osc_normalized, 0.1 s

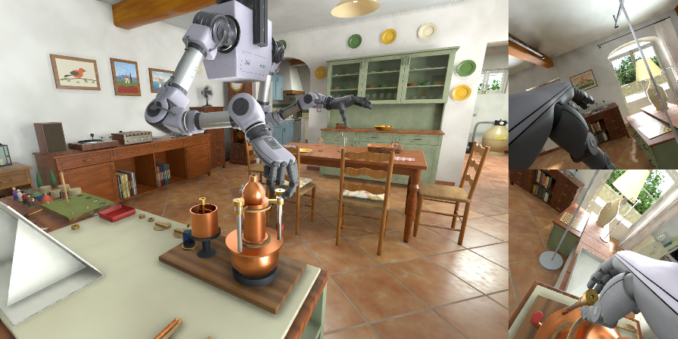R 402 -416 263, 0 -1 -100, 98 -21 0, 29, tips 14 24 125, 22 69 125, 5 68 125, -11 40 61, -27 37 55. L 456 249 426, 66 -26 -71, -75 -13 -65, 96, tips 15 12 123, 26 -105 124, 5 -106 125, -16 -106 122, -40 -102 103. Base. Camera 659 -949 467, -51 82 -25, 85 53 -1

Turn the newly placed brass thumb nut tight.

[-0.001, 0.004, -0.002, -0.002, -0.006, 0.314, 0.35, 0.000, 0.000, 0.000, 0.000, 0.000, 0.000, 0.000, 0.000, 0.000, 0.000, 0.000, 0.012, 0.000, 0.000, 0.012, 0.000, 0.000, 0.000, 0.000, 0.000, 0.000, -1.00, 0.000, 0.000, 0.000, 0.000, 0.000, 0.000, 0.000, 0.000, 0.000, 0.000, 0.000, 0.000, 0.000, 0.000, 0.000, 0.000, 0.000, 0.000]
